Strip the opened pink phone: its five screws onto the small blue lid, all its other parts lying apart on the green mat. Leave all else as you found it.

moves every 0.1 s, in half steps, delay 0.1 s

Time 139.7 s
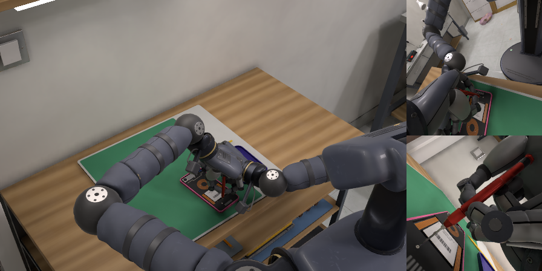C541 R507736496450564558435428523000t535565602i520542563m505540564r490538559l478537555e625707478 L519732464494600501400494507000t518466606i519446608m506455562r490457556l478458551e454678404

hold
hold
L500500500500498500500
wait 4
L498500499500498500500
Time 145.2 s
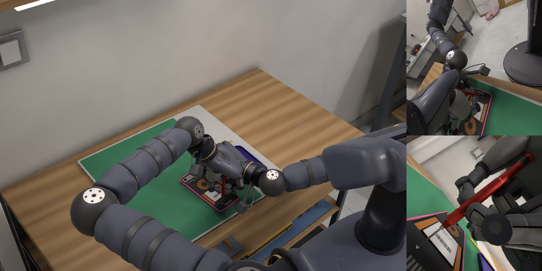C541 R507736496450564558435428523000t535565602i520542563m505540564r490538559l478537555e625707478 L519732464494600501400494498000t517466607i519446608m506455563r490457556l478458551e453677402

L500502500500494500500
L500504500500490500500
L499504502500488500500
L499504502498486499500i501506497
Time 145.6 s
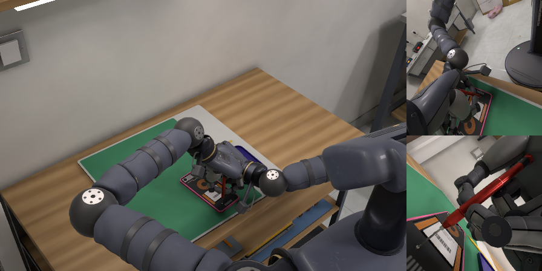C541 R507736496450564558435428523000t535565602i520542563m505540564r490538559l478537555e625707478 L519732464494600501400494493000t517466607i519446608m506455563r490457556l478458551e452677401

L498504499498482499500t500496497i502507496
L498504499500474500500t500495497m500499500
L497504500500462500500i501507496e490484481
L497504500500448500500
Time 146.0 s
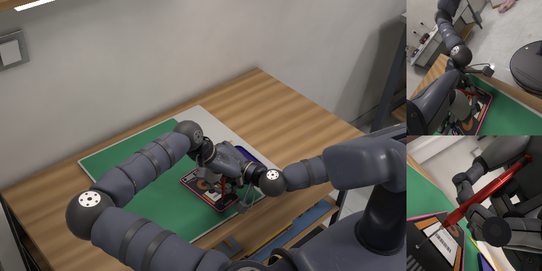C541 R507736496450564558435428523000t535565602i520542563m505540564r490538559l478537555e625707478 L519732464494600500402494479000t517466606i520446608m506455563r490457556l478458551e451677399

L497502500500436500500
L497502500500430500500
L497504500500428500500e496466483
L497504500500426500500
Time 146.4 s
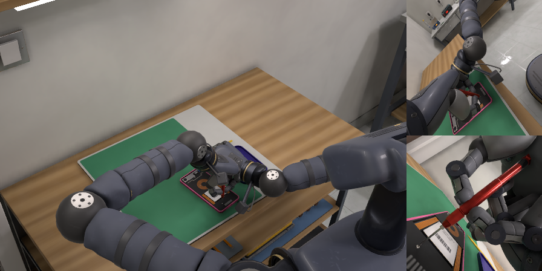C541 R507736496450564558435428523000t535565602i520542563m505540564r490538559l478537555e625707478 L518732464495600497421494439000t517466606i519446608m506455563r490457556l478458551e448671394

L498502499500426500500
L498502499500428500500
L496504499500426500500
L498502499500426500500
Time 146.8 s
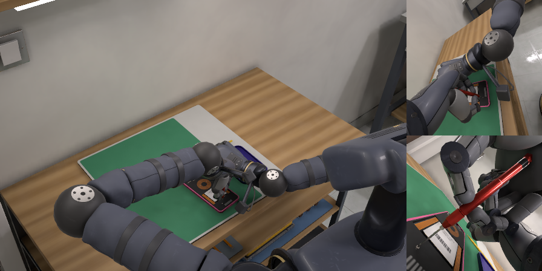C541 R507736496450564558435428523000t535565602i520542563m505540564r490538559l478537555e625707478 L518732464497600495464494407000t517466606i519446608m506455563r490457556l478458551e449666394

L498502499499426502500e524492540
L498504499499426502500
L500504497500428503500
L500502497500428503500e538496552
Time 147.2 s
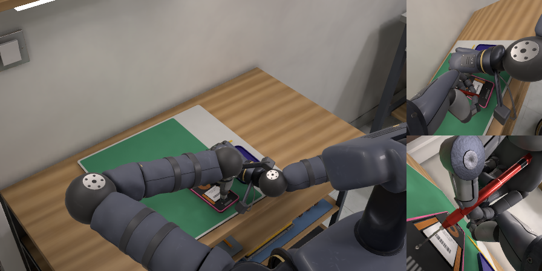C541 R507736496450564558435428523000t535565602i520542563m505540564r490538559l478537555e625707478 L517732464501600494519494402000t517466606i519446608m506455563r490457556l478458551e453665401

L500502497500426500500
L500502497500426500500
L500504497499426502500e543502549
L501504498497428500500e545498545
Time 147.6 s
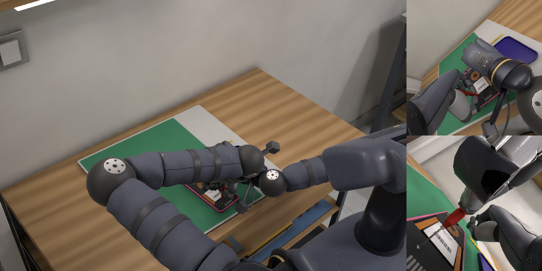C541 R507736496450564558435428523000t535565602i520542563m505540564r490538559l478537555e625707478 L517732463504600496567494426000t517466606i519446608m506455563r490457556l478458551e461666412

L503504497497428500500e548478540
L503504497499428502500e556456536
L503502497499436502500e552452528
L503502497497446500500e539470519
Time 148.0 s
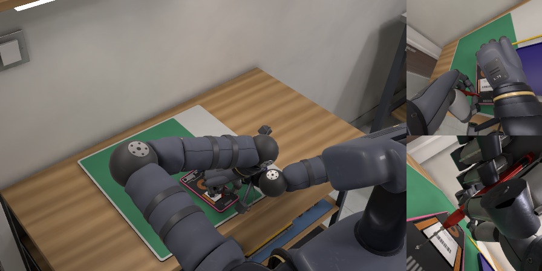C541 R506736496450564558435428523000t535565602i520542563m505540564r490538559l478537555e625707478 L517732463505600498596494471000t517466606i519446608m506455563r490457556l478458551e472661420

L500502497498460499500e528482513
L498500499500474500500t500497498i501505498e521480507
L500500500500486500500i501505497
hold
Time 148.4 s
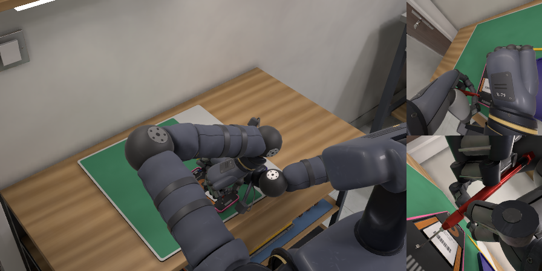C541 R507736496450564558435428523000t535565602i520542563m505540564r490538559l478537555e625707478 L518732463506600499600494502001t517466607i519446608m506454563r490457556l478458551e478655423

hold
hold
L500498500
L500494500500504500500
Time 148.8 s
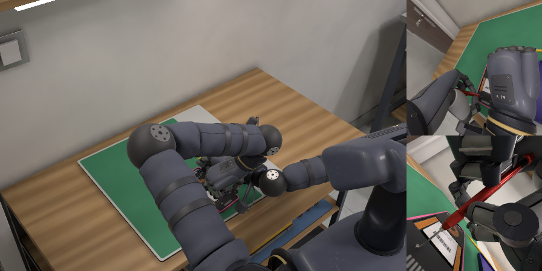C541 R507736496450564558435428523000t535565602i520542563m505540564r490538559l478537555e625707478 L518732463506600499600494505001t517466607i519446608m506454563r490457556l478458551e479654423

L498494499500516500500
L498494499500534500500e492484488
L499496502499558502500
L499496502500578500500
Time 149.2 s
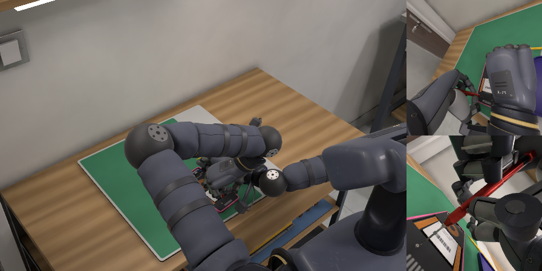C541 R507736496450564558435428523000t535565602i520542563m505540564r490538559l478537555e625707478 L518731463506600498599494492001t517466607i519446608m506454563r490457556l478458551e477653422

L499498502500592500500e455486457
L497500503500602500500i501506497
L500500503500608500500t500496497i501507496
L502500504500608500500t500495497e434508432
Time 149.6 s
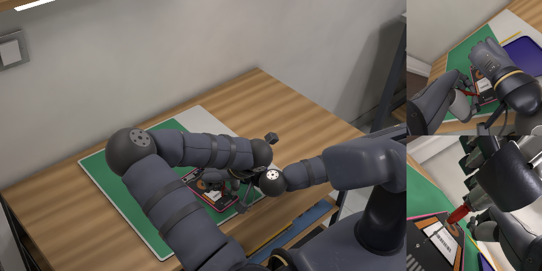C541 R507736496450564558435428523000t535565602i520542563m505540564r490538559l478537555e625707478 L517731463502600494565494424001t517466607i519446608m506454563r490457556l478458551e464651410

L502498504500608500500
L503498503501606498500e450512435
L502500501501594498500e470496449
L502500501500580497500
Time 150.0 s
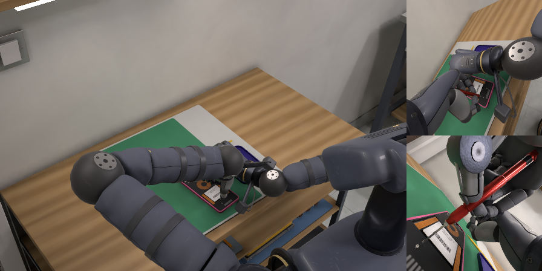C541 R506736496450564558435428523000t535565602i520542563m505540564r490538559l478537555e625707478 L518731464497600494491494401001t517466607i519446608m506454563r490457556l478458551e455652397

L503500503498572499500
L503498503501568498500
L502498501501568498500e482540493
L502500501500568500500e479570501
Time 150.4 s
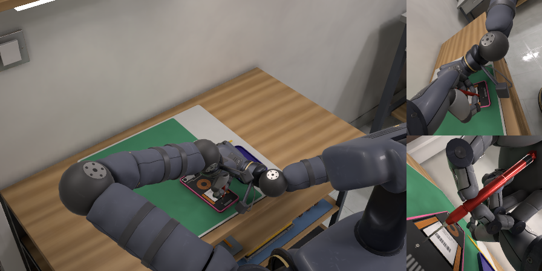C541 R507736496450564558435428523000t535565602i520542563m505540564r490538559l478537555e625707478 L518731464495600496446494416001t517466607i519446608m506454563r490457556l478458551e453653394

L503502500500572500500e481592507
L504502498500580500500e492604519
L501500498500586500500
L501500498500584500500
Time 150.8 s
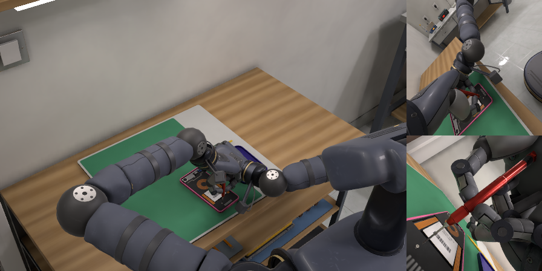C541 R507736496450564558435428523000t535565602i520542563m505540564r490538559l478537555e625707478 L519731464494600499410494456001t517466607i519446608m506454563r490457556l478458551e449671396

L504498498503574500500
L503500497500554500500
L501500498500534500500t500497498i501506497
L500500500i501505497
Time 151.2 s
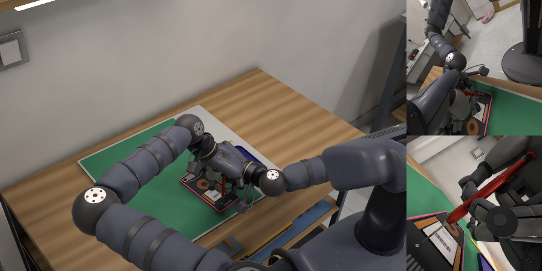C541 R507736496450564558435428523000t535565602i520542563m505540564r490538559l478537555e625707478 L519731464495600502400495508001t517466607i519446608m506454563r490457556l478458551e454678404

L500504500500500500500
L500504500499494502500
L500502500499494502500
L500500500502496501500
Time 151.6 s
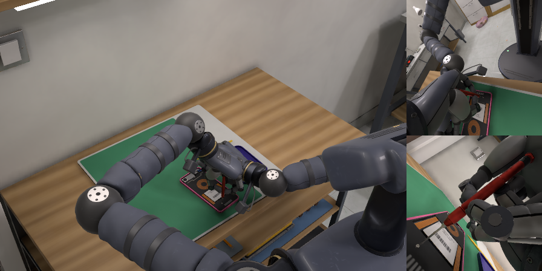C541 R507736496450564558435428523000t535565602i520542563m505540564r490538559l478537555e625707478 L519731464495600502401494512001t517466607i519446608m506454563r490457556l478458551e454679405

hold
L500500500500498500500
hold
L500500500500498500500
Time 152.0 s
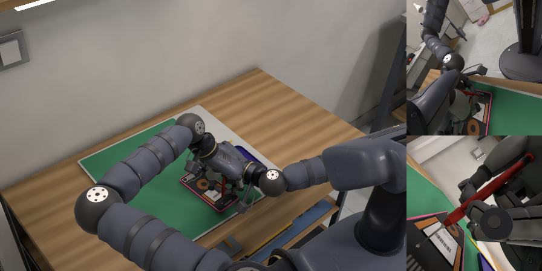C541 R507736496450564558435428523000t535565602i520542563m505540564r490538559l478537555e625707478 L519731464494600502401494510001t517466607i519446608m506454563r490457556l478458551e454678404

hold
hold
L500500500
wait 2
L500500500500498500500
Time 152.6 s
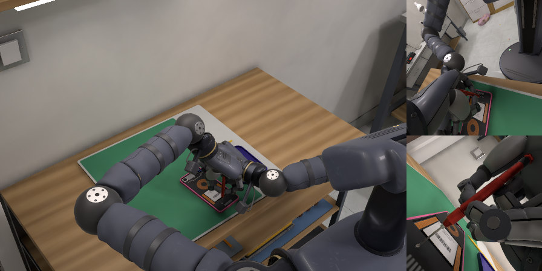C541 R507736496450564558435428523000t535565602i520542563m505540564r490538559l478537555e625707478 L519732464494600502401494509001t517466607i519446608m506454563r490457556l478458551e454679404

hold
hold
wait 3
L500502500500498500500
L500504500500496500500
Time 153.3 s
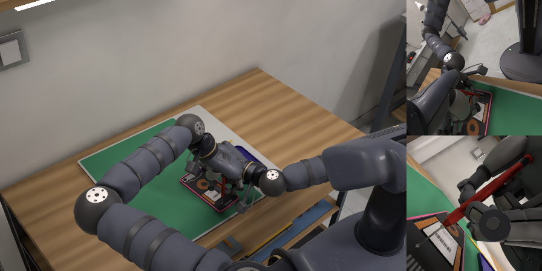C541 R507736496450564558435428523000t535565602i520542563m505540564r490538559l478537555e625707478 L519732464494600502401494508001t517466607i519446608m506454563r490457556l478458551e454679404

L500504500500492500500
L498506499500488500500
L498506499500484500500t500496497i501506497
L500506500500484500500
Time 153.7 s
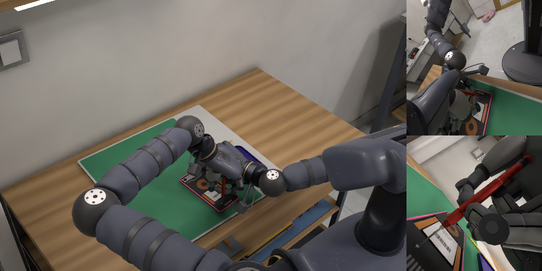C541 R507736496450564558435428523000t535565602i520542563m505540564r490538559l478537555e625707478 L519732464494600502400494501001t517466607i519446608m506454563r490457556l478458551e453679403

L500504500500484500500t501495497
L498504499498482499500
L497506500498474499500e492488485
L497506500500464500500
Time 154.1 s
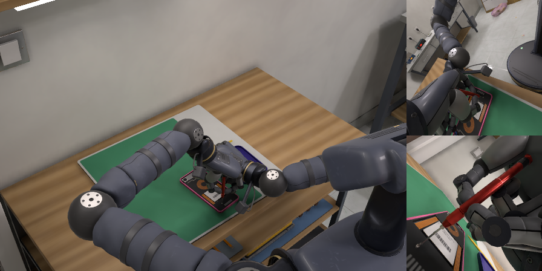C541 R507736496450564558435428523000t535565602i520542563m505540564r490538559l478537555e625707478 L519732464494600501401495488000t517466606i519446608m506454563r490457556l478458551e452678401

L498504499500458500500
L498504499500456500500
L499504502500456500500
L497504500500458500500
